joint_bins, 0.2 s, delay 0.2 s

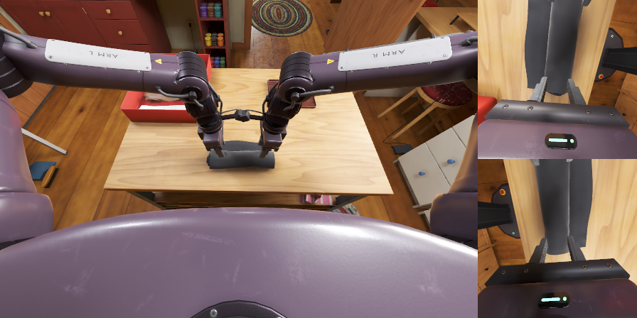R joints 106 32 -118 112 -60 10 79, 405 -80 95, -3 14 -99, 100 0 -3, 40. L joints 103 29 -114 109 -62 9 80, 408 61 93, -2 -14 -99, -100 -1 3, 40. Torso joints 711. Base. Head 0 63. Camera 98 0 605, 46 0 -89, 0 -100 0

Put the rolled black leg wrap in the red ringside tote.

129 131 125 149 131 96 139 94 130 129 124 147 131 100 140 93 127 128 128 128 128 128
